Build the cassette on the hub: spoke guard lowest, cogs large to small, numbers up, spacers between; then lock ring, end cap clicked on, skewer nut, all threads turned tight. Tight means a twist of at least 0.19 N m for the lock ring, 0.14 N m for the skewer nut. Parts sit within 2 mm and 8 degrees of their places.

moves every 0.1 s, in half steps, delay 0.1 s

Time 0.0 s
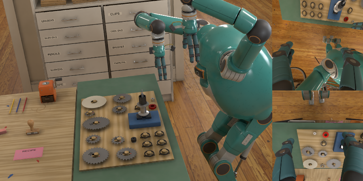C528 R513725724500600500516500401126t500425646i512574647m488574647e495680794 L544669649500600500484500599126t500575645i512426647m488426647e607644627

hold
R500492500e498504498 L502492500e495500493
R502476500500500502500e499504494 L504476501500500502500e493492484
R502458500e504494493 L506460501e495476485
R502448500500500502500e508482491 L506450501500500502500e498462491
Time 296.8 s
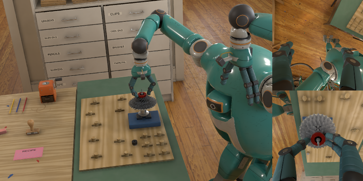C528 R491729677498600499403498474042t500470645i512529647m488529647e516665748 L568654535500600500458500591126t500575645i512426647m488426647e635630528

R500500500500382500500
R500500500500382500500
R498500500500384500500
R498500500500384500500
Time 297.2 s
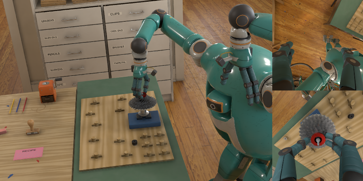C528 R491729678499600498460498408042t500470645i512529647m488529647e517665748 L568654535500600500458500591126t500575645i512426647m488426647e635630528

R498500500500382502500
R498500500500382502500e498496498
R498500500500382500500
R498498498500382500500
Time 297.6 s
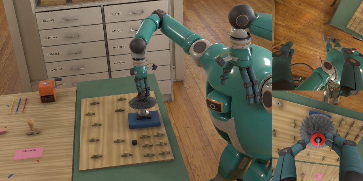C528 R491729678501600498547498412042t500470645i512529647m488529647e516665748 L568654535500600500458500591126t500575645i512426647m488426647e635630528

R500502498500382500500
R500500498500382502500
R500500498500382502500
R500500498500384500500
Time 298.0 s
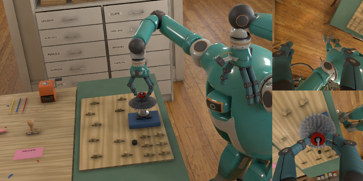C528 R491729677502600499598498482042t500470645i512529647m488529647e515666747 L568654535500600500458500591126t500575645i512426647m488426647e635630528

R500500498500384500500
R500500500500386502500t500504500i500496500m500496500
R502500500500410502500t500511500i500489500m500489500
R502500500500440500500t500506499i500495499m500495499e500494498
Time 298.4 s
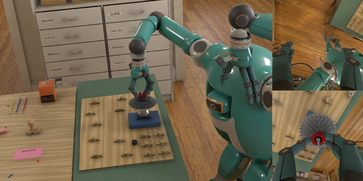C528 R491729677501600501576498565041t500470645i512529647m488529647e514667746 L568654535500600500458500591126t500575645i512426647m488426647e635630528

R500500500500470500500t500499500i500499500m500498500
R500500500500490500500t500508497i500493498m500495498
Rt500519494i500485496m500486496
Rt500528489i500478492m500480493
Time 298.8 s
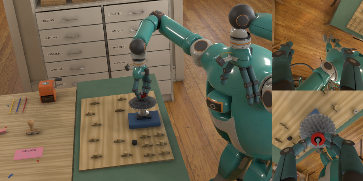C528 R491729677501600502555498583034t500474645i512525647m488524646e514666746 L568654535500600500458500591126t500575645i512426647m488426647e635630528

R500500500500510500500
R498500500500550500500i500478492m500481493
R498500502500594500500
R498500502500614500500
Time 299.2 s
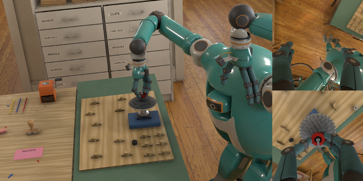C528 R491729677501600501568498573030t500476645i512524646m488522646e514666746 L568654535500600500458500591126t500575645i512426647m488426647e635630528

R500500502500618500500
R500498502500618498500
R500498502500618498500
R500500502500618500500
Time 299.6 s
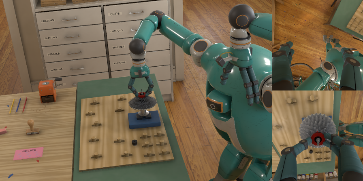C528 R491729677502600500600498494030t500476645i512524646m488522646e514666747 L568654535500600500458500591126t500575645i512426647m488426647e635630528

R502498502500618500500
R502498502500618500500
R502500502500618498500
R502498502500618498500
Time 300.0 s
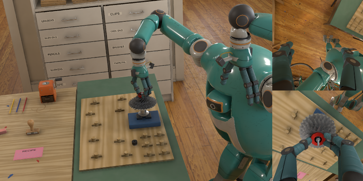C528 R491729677501600498557498418030t500476645i512524646m488522646e516665748 L568654535500600500458500591126t500575645i512426647m488426647e635630528

R502498500500618500500
R502498500500618500500
R502498500500618500500
R502498498500618500500
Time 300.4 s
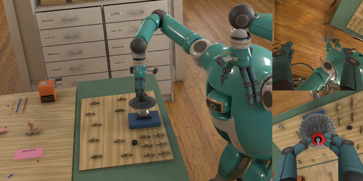C528 R491729678499600498472498404030t500476645i512524646m488522646e516665748 L568654535500600500458500591126t500575645i512426647m488426647e635630528

R502498498500618500500
R502498498498618500500
R502498498498618500500
R500498498500618500500
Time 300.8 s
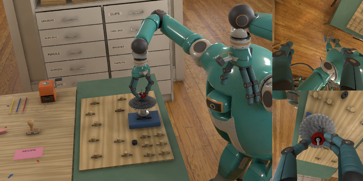C528 R491729678498600500407498462030t500476645i512524646m488522646e516665748 L568654535500600500458500591126t500575645i512426647m488426647e635630528

R500498498500618500500e493500492
R500498498500618500500
R498498498500618500500
R498498498500618500500
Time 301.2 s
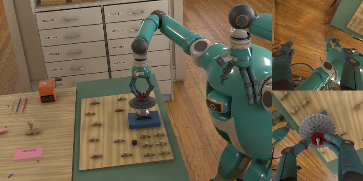C528 R491729677498600501413498549030t500476645i512524646m488522646e515665747 L568654535500600500458500591126t500575645i512426647m488426647e635630528

R498498498500612500500t500520493i500483495m500486496
R498498498500590500500t500507498i500494499m500495499
R498498500500562500500t500499500i500501500m500501500
R498498500500532500500t500498500i500502500m500502500
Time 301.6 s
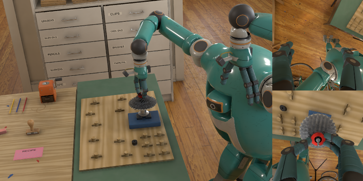C528 R491729677499600502475498597031t500476645i512524647m488523646e514666746 L568654535500600500458500591126t500575645i512426647m488426647e635630528

Rt500497500i500503500m500503500
Rt500497500i500504500m500503500
Rt500497500
R502500500500498500500
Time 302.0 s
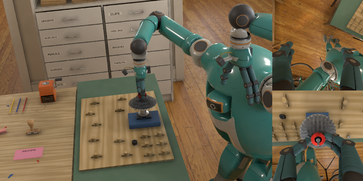C528 R491729677500600502489498599037t500472645i512528647m488526647e514666746 L568654535500600500458500591126t500575645i512426647m488426647e635630528

R502500500500464500500m500502500
R502500500500416500500t500499500
R502500502500390500500m500502500
R502500502500384500500t500499500
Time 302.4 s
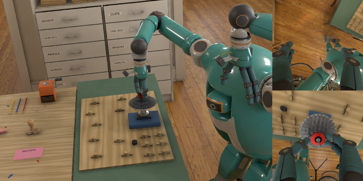C528 R491729677499600502459498591041t500470645i512530647m488528647e514666746 L568654535500600500458500591126t500575645i512426647m488426647e635630528

R500500502500382500500
R500500502500382500500
R500500502500382500500
R500500502500382500500
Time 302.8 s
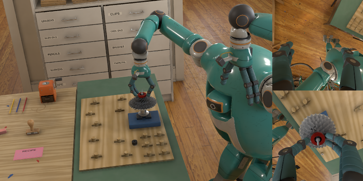C528 R491729677498600501403498525043t500470645i512530647m488529647e515666747 L568654535500600500458500591126t500575645i512426647m488426647e635630528

R500500502500382500500
R500500500500382500500
R498500500500382500500
R498500502498384500500
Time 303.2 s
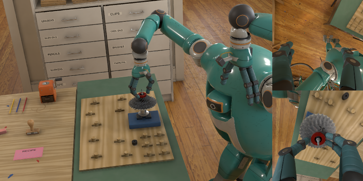C528 R491729678498600499420498440043t500470645i512530647m488529647e516665748 L568654535500600500458500591126t500575645i512426647m488426647e635630528

R498500502498384500500
R498500500500382502500e500494498
R498500498500382502500
R498500498500382500500
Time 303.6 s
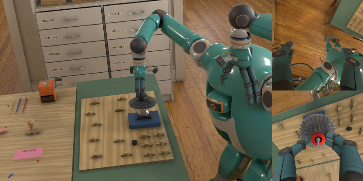C528 R491729678500600498497498400043t500470645i512530647m488529647e517665748 L568654535500600500458500591126t500575645i512426647m488426647e635630528

R500502500502382500500
R500500500500382502500
R500500498500382500500
R498500498500382500500
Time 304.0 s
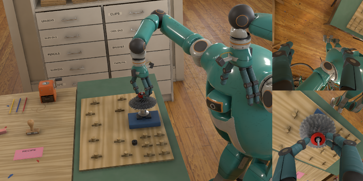C528 R491729677501600499576498436043t500470645i512530647m488529647e516665748 L568654535500600500458500591126t500575645i512426647m488426647e635630528

R498500498500382500500
R500500498500382502500
R502500498500384502500
R502500500500384500500t500501500i500497500m500498500e497498495
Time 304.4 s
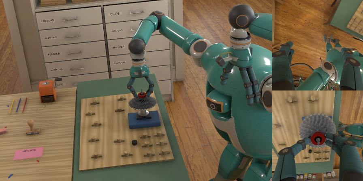C528 R491729677502600500598498520043t500470645i512530647m488529647e514666747 L568654535500600500458500591126t500575645i512426647m488426647e635630528

R500500500500402500500t500510500i500489500m500490500
R500498498500432500500t500504499i500496499m500497499
R502500500500462500500t500501500i500498500m500499500
R500500500500486500500t500505499i500494498m500496499
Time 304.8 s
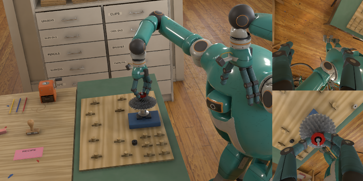C528 R491729677501600502561498579034t500474646i512525647m488524647e513666746 L568654535500600500458500591126t500575645i512426647m488426647e635630528

Rt500516495i500486496m500488497
Rt500525491i500479493m500480494
Rt500526489i500477492m500480493
R500500500500534500500i500477492
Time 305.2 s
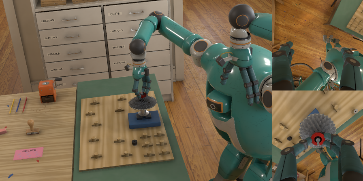C528 R491729677501600502556498583030t500476645i512524647m488523646e513666746 L568654535500600500458500591126t500575645i512426647m488426647e635630528

R498500502500584500500t500525489
R498500502500612500500i500477492m500481493
R500500502500616500500
R500500502500618500500
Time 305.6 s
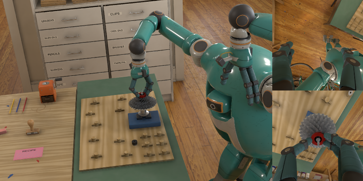C528 R491729677502600501590498544030t500477645i512524647m488522646e514666746 L568654535500600500458500591126t500575645i512426647m488426647e635630528

R500500502500618500500
R500500502500618498500
R502500502500618498500
R502500502500618500500
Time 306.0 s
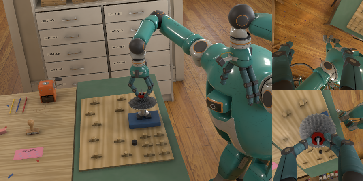C528 R490729677502600499590498457030t500477645i512524647m488522646e515666747 L568654535500600500458500591126t500575645i512426647m488426647e635630528

R502500502500618500500
R502498502500618498500
R502498500500616498500
R502500500500618500500
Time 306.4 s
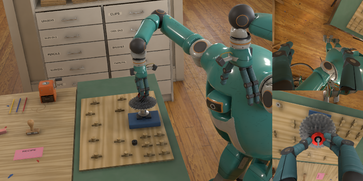C528 R491729678500600498523498403030t500477645i512524647m488522646e516665748 L568654535500600500458500591126t500575645i512426647m488426647e635630528

R504500501500618500500
R502498498500618500500
R502498498500618500500
R502498498498618500500
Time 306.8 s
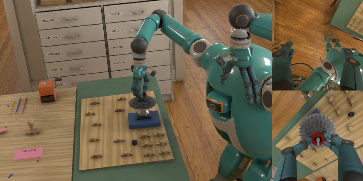C528 R491729678499600499438499422029t500477645i512524647m488522646e516665748 L568654535500600500458500591126t500575645i512426647m488426647e635630528

R502500498498618500500
R500498498500618500500e497494495
R501498496500618500500
R501498496500622500500
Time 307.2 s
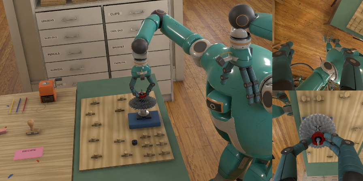C528 R491729678498600500400498498029t500477645i512524647m488522646e516665747 L568654535500600500458500591126t500575645i512426647m488426647e635630528

R500500498500620500500
R498498498500618500500
R498498498500618500500t500522491i500479493m500483494
R498500498500598500500t500510497i500490498m500492498
